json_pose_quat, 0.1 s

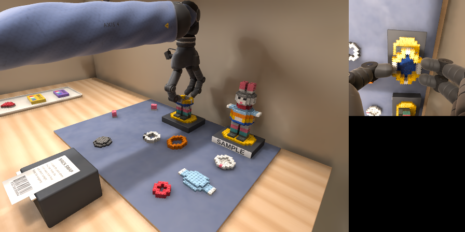R 937 -215 107, 3 1 -100, 100 0 3, 44, tips 0 -34 158, 15 32 160, -15 32 159. Base. Camera 417 -638 356, 67 60 -43, 68 -74 2
{"arm": {"position": [0.937, -0.215, 0.107], "rotation": [0.008, 0.706, 0.708, 0.014], "gripper": 0.044, "thumb": [0.000, -0.034, 0.158], "index": [0.015, 0.032, 0.160], "middle": [-0.015, 0.032, 0.159]}, "base": [0.000, 0.000, 0.000]}

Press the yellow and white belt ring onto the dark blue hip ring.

{"arm": {"position": [0.935, -0.215, 0.099], "rotation": [0.005, 0.705, 0.709, 0.011], "gripper": 0.029, "thumb": [0.000, -0.026, 0.156], "index": [0.015, 0.026, 0.158], "middle": [-0.015, 0.025, 0.158]}}
